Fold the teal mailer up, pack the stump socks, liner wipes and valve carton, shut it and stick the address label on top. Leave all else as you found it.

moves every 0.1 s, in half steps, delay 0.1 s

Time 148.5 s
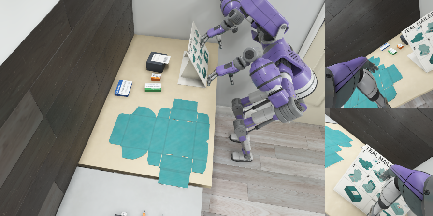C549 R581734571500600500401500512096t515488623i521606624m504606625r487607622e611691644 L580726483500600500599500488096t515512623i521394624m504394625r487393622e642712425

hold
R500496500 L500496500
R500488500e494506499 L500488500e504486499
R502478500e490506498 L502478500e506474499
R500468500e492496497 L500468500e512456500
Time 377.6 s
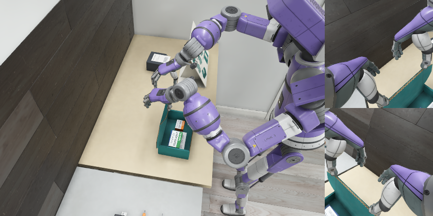C549 R508710460493599486400493500071t515504624i521590626m504590625r487590622e585661525 L502710430499599516591507460071t515496624i521410626m504410625r487409622e570702366

L500500498
hold
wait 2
R500508500 L498508500
R500514500 L498514500
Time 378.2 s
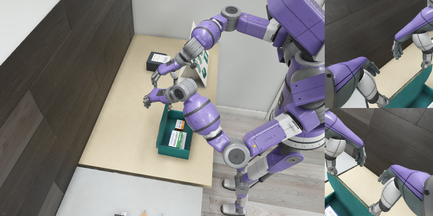C549 R508710460493599486400493500071t515504624i521590626m504590625r487590622e585662525 L502710429499599516591507460071t515496624i521410626m504410625r487409622e570702366

R502516500 L502518500
R506512499 L506514499
R506510499
hold
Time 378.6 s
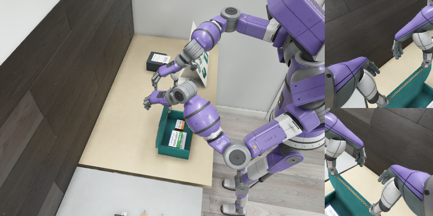C549 R509713459493599486400493499071t515503624i521590626m504590625r487590622e585663525 L503713429499599515591507460071t515497624i521410626m504410625r487409622e571704365

hold
R498502500
Lt499499500
R504506499 L504504499
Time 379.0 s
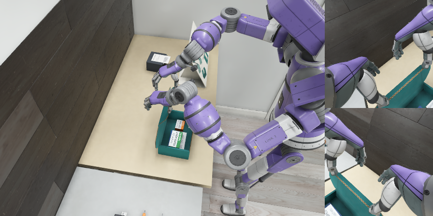C549 R509713459494599486400493500071t515503624i521590626m504590625r487590622e585663525 L502713429499599515591507460072t515497624i521410626m504410625r487409622e571704365

R518516497t500501501 L520514496
R533526492 L535524492
R545532490 L545528490t500499500
R547532491t500502500e511512514 L545528490
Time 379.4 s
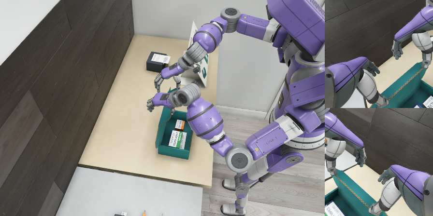C549 R514717458493599486400493500072t515503625i521590626m504590625r487590622e587665527 L508717428499599515591507460071t515496624i521410626m504410625r487409622e576708361

R541536492e508514511 L539534493
R530540495e505520507 L530538495
R520546496e503524504 L518542497
R510544498 L508542499
